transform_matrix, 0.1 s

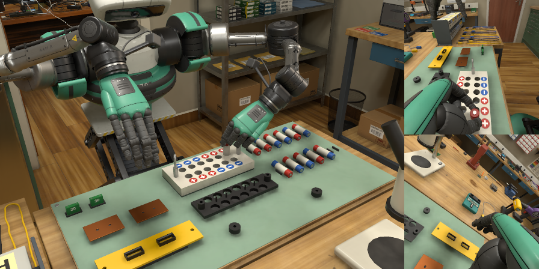R 573 -177 1091, 0 0 -100, 100 2 0, 96, tips 15 -12 123, 21 106 124, 4 106 125, -13 107 122, -28 104 102. L 461 99 959, -49 -22 -84, -41 91 -1, 6, tips 16 -32 125, 16 -61 125, 7 -44 66, -10 -42 59, -21 -41 53. Base. Camera 1207 -392 1475, -76 43 -49, 50 87 -3
right matrix: -0.020 1.000 0.001 0.573 1.000 0.020 0.000 -0.177 0.000 0.001 -1.000 1.091; gripper: 0.096; thumb: 0.015 -0.012 0.123; index: 0.021 0.106 0.124; middle: 0.004 0.106 0.125; ring: -0.013 0.107 0.122; little: -0.028 0.104 0.102
left matrix: -0.774 -0.405 -0.487 0.461 -0.339 0.914 -0.222 0.099 0.535 -0.006 -0.845 0.959; gripper: 0.006; thumb: 0.016 -0.032 0.125; index: 0.016 -0.061 0.125; middle: 0.007 -0.044 0.066; ring: -0.010 -0.042 0.059; little: -0.021 -0.041 0.053
base: 0.000 0.000 0.000

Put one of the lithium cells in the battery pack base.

left matrix: -0.773 -0.405 -0.488 0.461 -0.339 0.914 -0.222 0.099 0.536 -0.007 -0.844 0.959; gripper: 0.002; thumb: 0.016 -0.033 0.124; index: 0.016 -0.060 0.125; middle: 0.007 -0.044 0.065
